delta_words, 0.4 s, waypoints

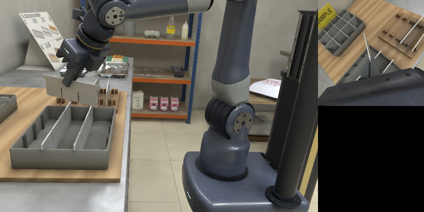R -210 183 665, -49 82 30, 51 -1 86, 2. Base. Camera 329, 2 33 94, 100 -7 0

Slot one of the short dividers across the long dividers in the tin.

R right 19 near 85 tipnear 1 ccw 25 tipright 1 close 2 B500500500
